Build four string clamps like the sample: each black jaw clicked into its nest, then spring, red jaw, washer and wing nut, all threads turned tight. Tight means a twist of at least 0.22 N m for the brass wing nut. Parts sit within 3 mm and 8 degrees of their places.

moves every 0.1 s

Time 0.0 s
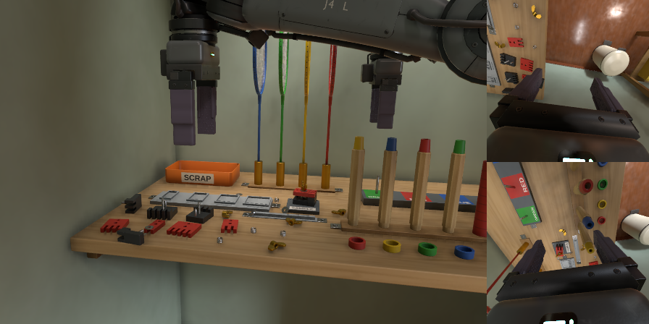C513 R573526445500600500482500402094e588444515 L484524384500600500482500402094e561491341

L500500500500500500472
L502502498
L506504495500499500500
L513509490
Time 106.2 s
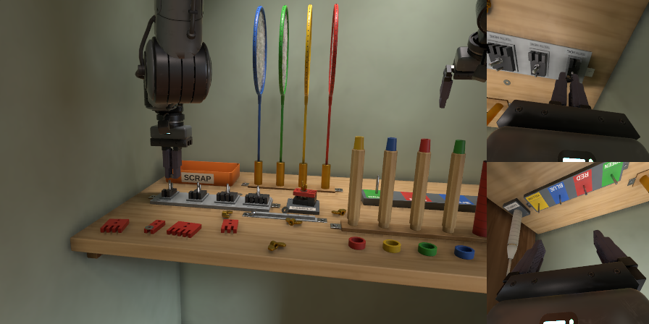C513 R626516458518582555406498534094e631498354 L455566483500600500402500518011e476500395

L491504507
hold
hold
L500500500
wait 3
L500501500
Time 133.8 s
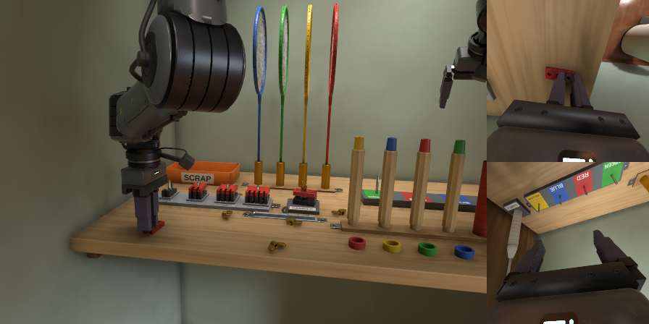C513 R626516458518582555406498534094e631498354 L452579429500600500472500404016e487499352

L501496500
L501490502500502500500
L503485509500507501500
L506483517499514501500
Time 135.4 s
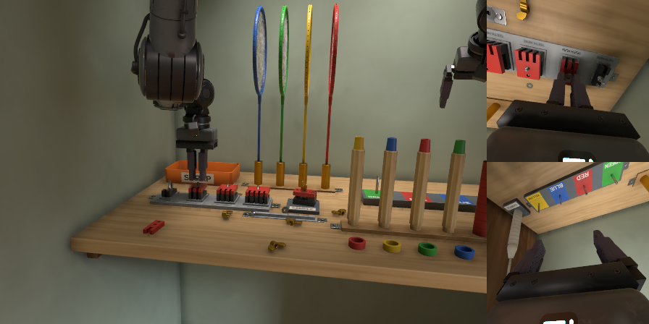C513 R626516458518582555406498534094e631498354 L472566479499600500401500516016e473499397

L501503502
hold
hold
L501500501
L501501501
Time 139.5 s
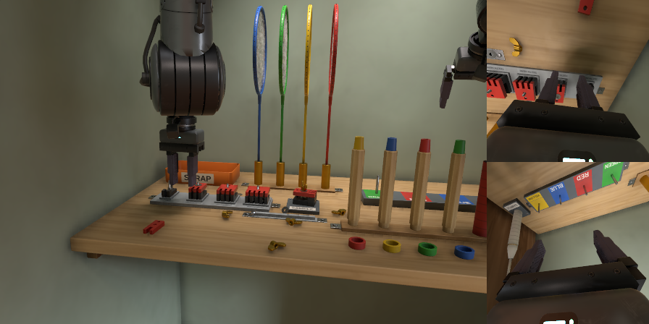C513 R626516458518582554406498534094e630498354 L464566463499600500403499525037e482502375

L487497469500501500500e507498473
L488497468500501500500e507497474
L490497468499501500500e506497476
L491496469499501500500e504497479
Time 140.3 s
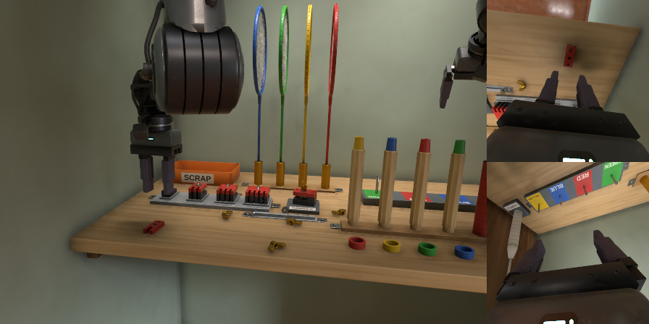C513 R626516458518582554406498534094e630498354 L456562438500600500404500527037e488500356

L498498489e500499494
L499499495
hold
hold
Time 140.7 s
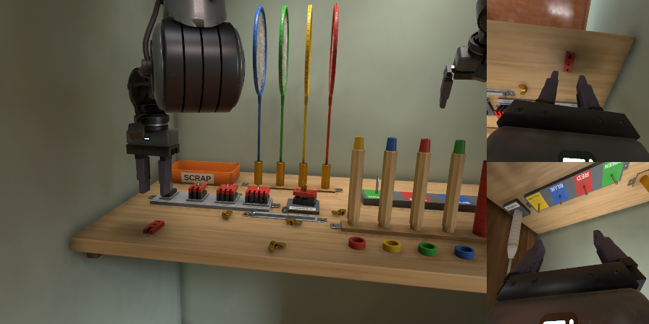C513 R626516458518582555406498534094e631498354 L455561435500600500404500527037e488499354

L500510500
L500519500500500499500
L502520500
L501517500
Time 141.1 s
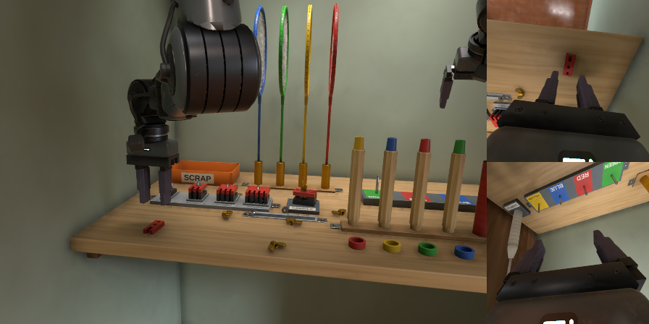C513 R626516458518582555406498534094e631498354 L456568435501600500404501527037e493499357

L499510500
hold
hold
hold
hold
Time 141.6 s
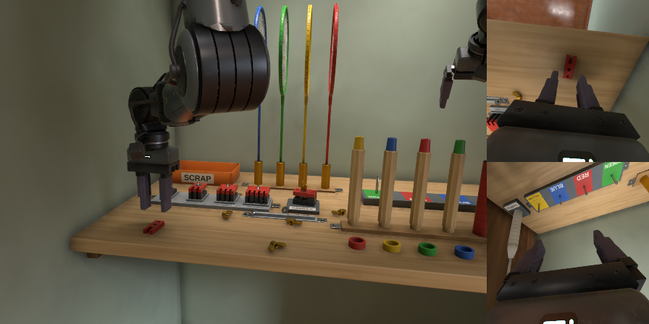C513 R626516458518582555406498534094e631498354 L455570435500600500404500527037e495500358

Le497500495
hold
Le498499494
hold
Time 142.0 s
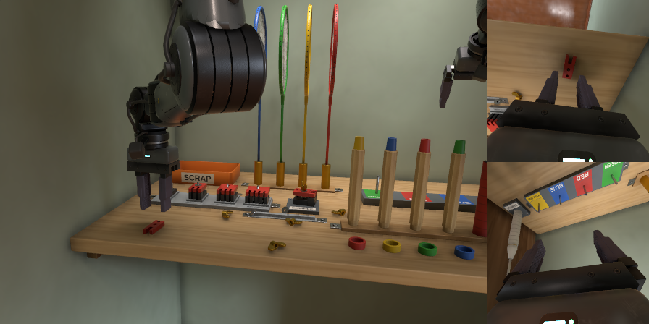C513 R626516458518582555406498534094e629499354 L455570435500600500404500527037e494499356

hold
Le498499497
hold
hold
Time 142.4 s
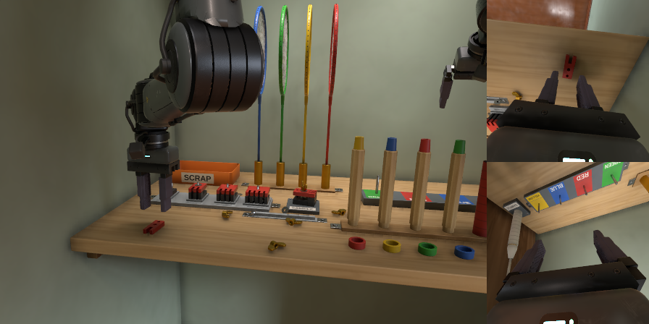C513 R626517458518582554406498534094e630498354 L455570435500600500404500527037e493499354

L500504499500500500500e495501500
L500508500
L498513498
L499517498
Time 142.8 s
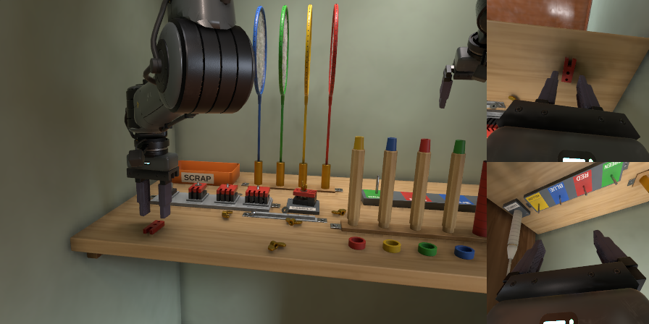C513 R626516458518582555406498534094e630499354 L455575435500600500404500527037e490499354

L500517499
L500514499
L499510500
L499506500
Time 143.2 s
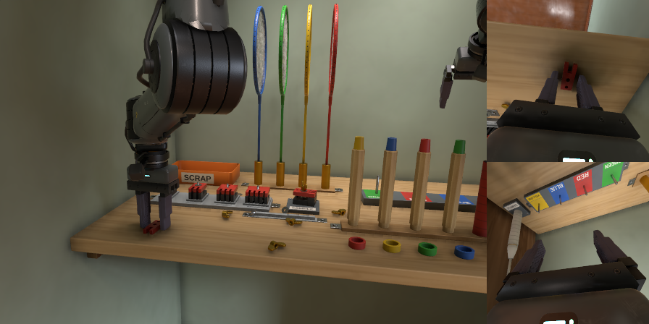C513 R626516458518582555406498534094e630498354 L455581434500600500404500527037e488500355

hold
hold
L500500500500500500463
hold
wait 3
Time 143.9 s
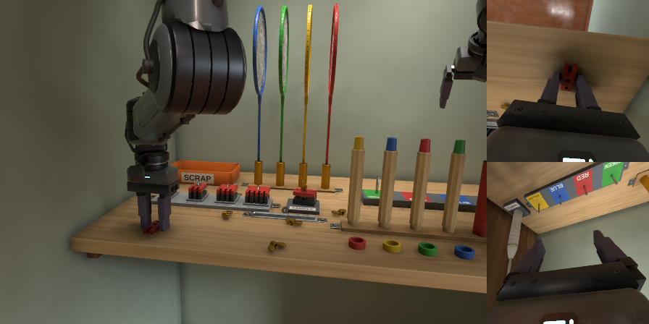C513 R626516458518582555406498534094e630498354 L455581434500600500404500527026e488500355

hold
hold
hold
L500499500
L500494501
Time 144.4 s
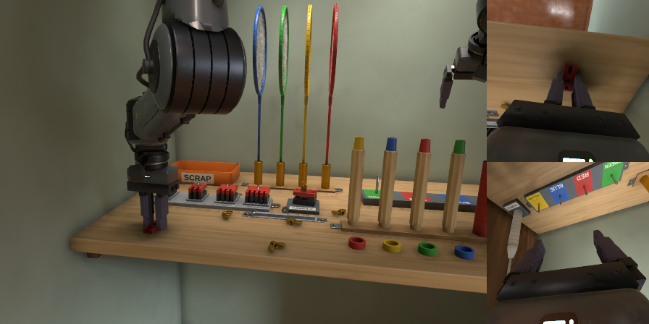C513 R626516458518582555406498534094e630498354 L455580434500600500404500527021e488500355

L500489503
L500484512500499500500
L499481522
L499482536500498500500
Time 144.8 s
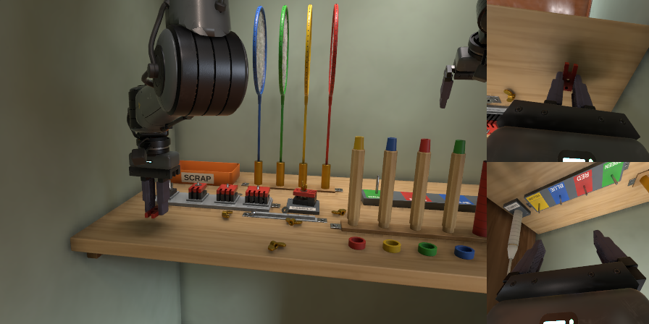C513 R626516458518582555406498534094e630498354 L455573441500600500403500526021e488500358

L499485546500497500500
L498488551500497500500
L498490553500498500500
L498490553500497500500
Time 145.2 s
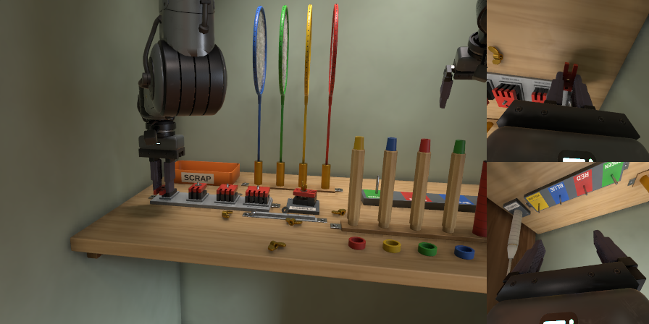C513 R626516458518582555406498534094e630498354 L454568464500600499402500522021e482502377

L498491551500497500500
L499495544500498500500
L499498534501499500500
L499501520501499500500
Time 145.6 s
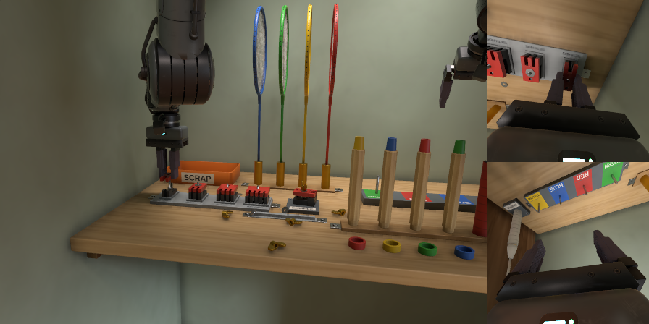C513 R626516458518582555406498534094e630498354 L453566482500600500402500519021e477500395

L500503509
L500503503
hold
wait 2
L501500500
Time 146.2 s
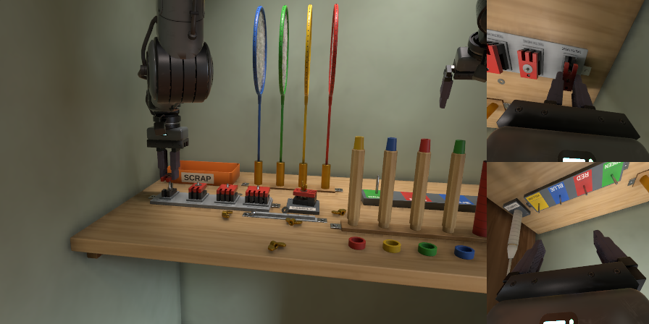C513 R626516458518582555406498534094e630498354 L453567484500600500402500519021e476499397

L501501500
L500504501
L500506500
L500507500
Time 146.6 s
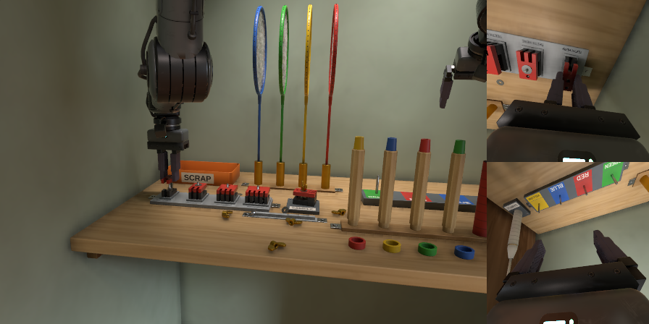C513 R626516458518582555406498534094e630498354 L453568484500600500402500519021e476499397

L500508500
L500509500
L500508500500500500510
L500505500
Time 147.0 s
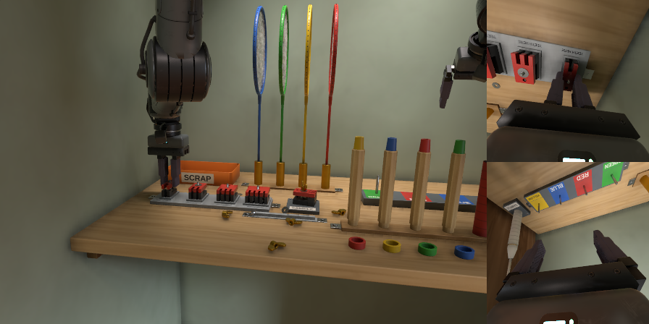C513 R626516458518582555406498534094e630498354 L453572484500600500402500519021e475499398

hold
hold
hold
hold
L500499500
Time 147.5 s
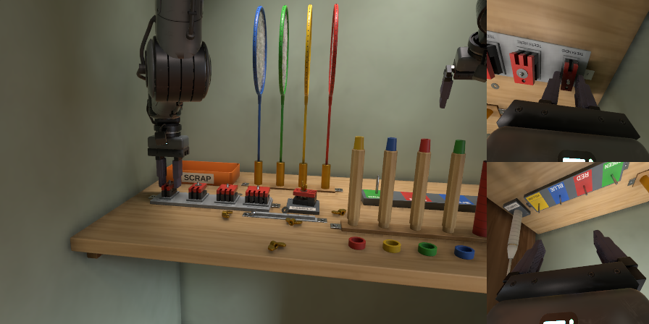C513 R626516458518582555406498534094e630498354 L453573484500600500402500519031e475499398

L500493500
L501487500
L504480501
L510476502501501500503
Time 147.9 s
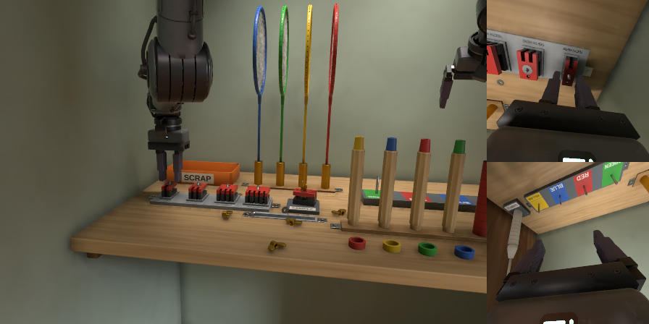C513 R626516458518582555406498534094e630498354 L454567484500600500402500519031e476499397

L521483506502503500500
L532493509503505499500
L543504511504507498500
L549513513505508498500
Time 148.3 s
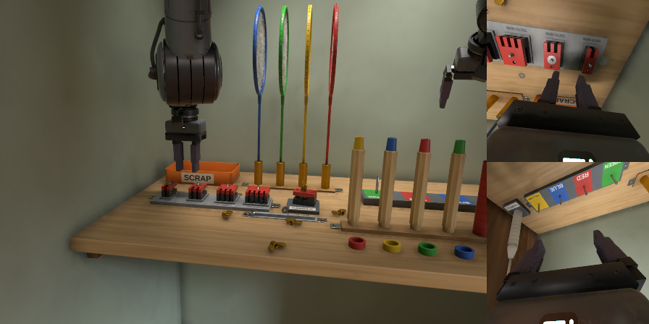C513 R626516458518582555406498534094e630498354 L467563487502600505403501526034e481500396

L552516514505509499500
L552516514505509499500
L548514513504507498500
L541513511504506498500
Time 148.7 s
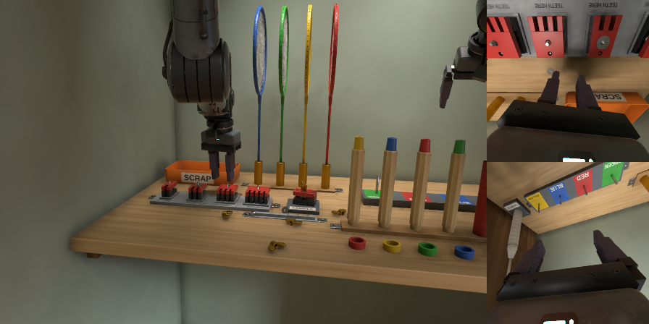C513 R626516458518582555406498534094e630498354 L490570493505599511407500538034e485499398

L530509508503505499500
L519506504502504499500
L509503502
hold
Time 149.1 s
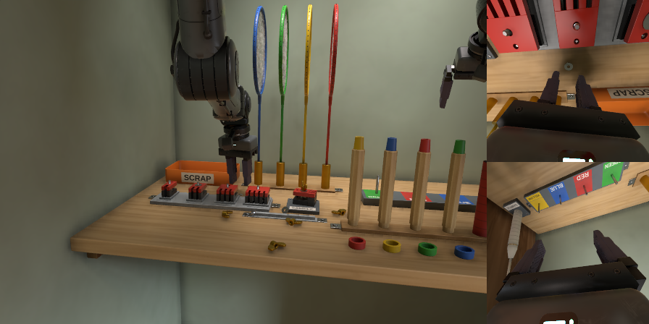C513 R626516458518582555406498534094e630498354 L500573496507599514410500543034e487499400

hold
hold
L500504500
L500509500
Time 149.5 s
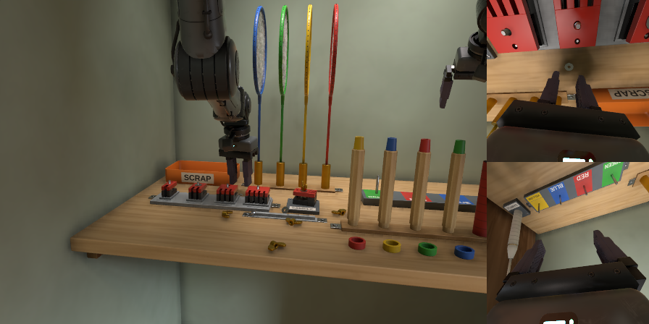C513 R626516458518582555406498534094e630498354 L500575496507599514410500543034e487499401

L500513500
L500515500
L500513500
L500508500
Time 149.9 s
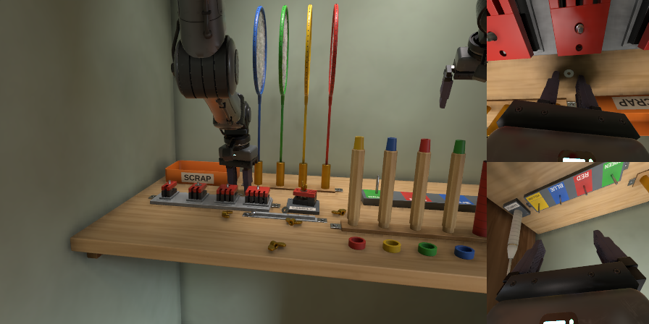C513 R626516458518582555406498534094e630498354 L500580496507599514410500543034e486498403

L500504500
hold
L500502500500500500479
hold
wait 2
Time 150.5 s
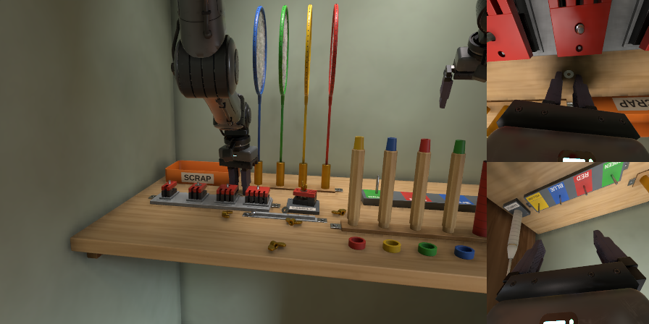C513 R626516458518582555406498534094e630498354 L500580496507599514410500543018e486498403

hold
hold
L500499499
L500493499
